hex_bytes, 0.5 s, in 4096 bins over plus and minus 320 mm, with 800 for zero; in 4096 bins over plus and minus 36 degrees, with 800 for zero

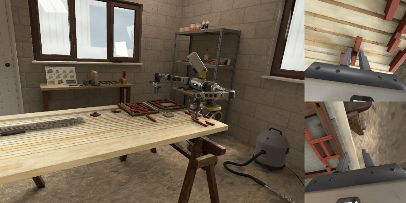R 73 469 2189, -1 100 0, -51 0 86, 40. L 410 543 1587, 0 100 0, 86 0 51, 23. Base. Camera 1312, 1 25 97, 100 -6 0

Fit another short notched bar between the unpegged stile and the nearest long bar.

800800800800800800A267FF80281A800800800FF7800800800
